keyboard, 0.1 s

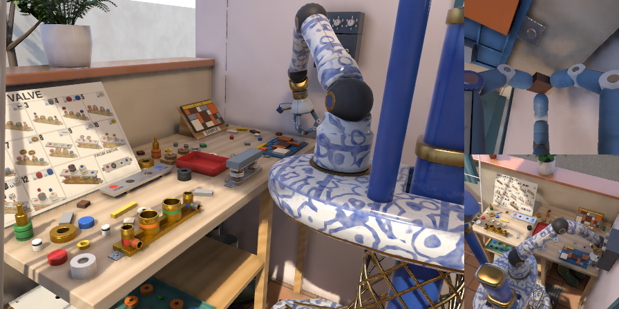R 313 379 1408, 22 98 1, 53 -13 84, 23, tips 0 -20 132, 17 9 133, -17 9 133. Base. Camera 1193, 1 32 95, 100 -3 0

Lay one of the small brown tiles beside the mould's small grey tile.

> a5 r2 s5 k2 q10 j1 x15
